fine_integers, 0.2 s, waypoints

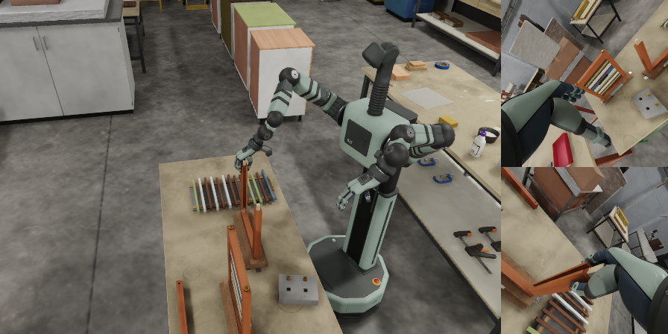R 584 -221 325, 0 0 -100, 94 -33 0, 21, tips 13 22 105, 20 56 105, 6 56 105, -9 36 47. L 539 382 576, 0 0 -100, -95 33 1, 81, tips 13 10 103, 18 -89 104, 3 -89 105, -11 -90 102. Base. Camera 1321 995 1422, -43 -67 -61, -85 53 2
58420,-22086,32505,25643,18149,47,2104,1324,2200,10468,2004,5550,10532,630,5578,10507,-860,3575,4727,53917,38218,57593,18210,-25569,-72,8060,1261,1028,10332,1775,-8899,10427,337,-8948,10526,-1056,-9013,10209,0,0,0

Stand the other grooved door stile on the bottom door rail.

58450,-21930,31683,25692,18055,-86,474,1723,5610,8865,1705,3853,9833,435,3979,9710,-857,3539,4801,53946,38208,57601,18209,-25568,-78,8060,1259,1028,10332,1776,-8899,10427,337,-8948,10526,-1057,-9014,10209,-2,4,-1
